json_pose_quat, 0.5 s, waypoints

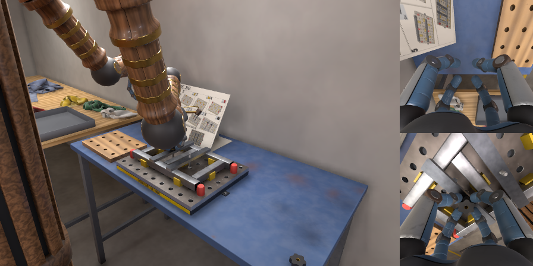R 520 100 962, 0 0 -100, -100 -2 0, 33, tips 0 -26 178, 26 -1 179, 1 26 178, -27 1 178. L 681 512 1057, 0 0 -100, -71 -71 0, 42, tips 0 31 179, 31 0 179, 0 -30 179, -31 0 179. Base. Camera -163 -663 1454, 69 61 -39, 67 -74 1
{"right": {"position": [0.520, 0.100, 0.962], "rotation": [0.000, 0.715, -0.699, 0.002], "gripper": 0.033, "thumb": [0.000, -0.026, 0.178], "index": [0.026, -0.001, 0.179], "middle": [0.001, 0.026, 0.178], "ring": [-0.027, 0.001, 0.178]}, "left": {"position": [0.681, 0.512, 1.057], "rotation": [0.002, 0.924, -0.382, 0.002], "gripper": 0.042, "thumb": [0.000, 0.031, 0.179], "index": [0.031, 0.000, 0.179], "middle": [0.000, -0.030, 0.179], "ring": [-0.031, 0.000, 0.179]}, "base": [0.000, 0.000, 0.000]}

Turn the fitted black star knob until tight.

{"right": {"position": [0.520, 0.101, 0.963], "rotation": [0.002, 0.294, -0.956, -0.002], "gripper": 0.017, "thumb": [0.000, -0.013, 0.171], "index": [0.005, 0.000, 0.168], "middle": [0.000, 0.007, 0.167], "ring": [-0.008, 0.000, 0.168]}, "left": {"rotation": [0.001, 0.924, -0.382, 0.002]}}
